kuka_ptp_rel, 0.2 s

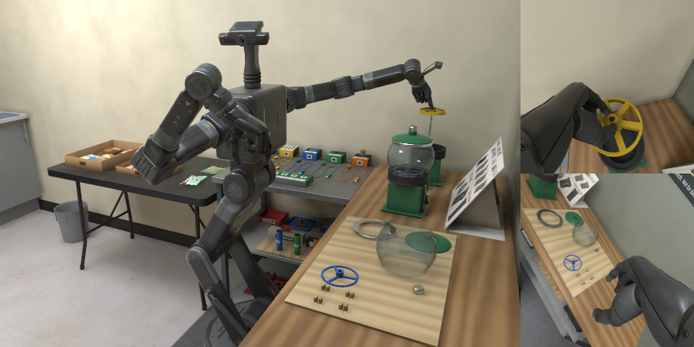R joints -36 76 85 103 106 -105 -20, 261 -507 404, 0 0 -100, 88 48 0, 36, tips 15 12 125, 15 81 126, 6 44 74, -10 41 66, -21 39 60. L joints 96 62 -78 61 44 -87 100, 550 649 354, 42 6 -90, 14 -99 0, 6, tips 16 -32 124, 16 -61 124, 7 -45 62, -10 -43 56, -22 -42 51. Torso joints 388. Base. Camera 742 -1371 718, -44 83 -33, 89 46 -2

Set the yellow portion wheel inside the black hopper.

R: GRIP(35.7)
L: PTP_REL {A1 -1.78, A2 0.59, A3 0.02, A4 0.92, A5 0.06, A6 1.06, A7 1.33}
L: GRIP(0.0)
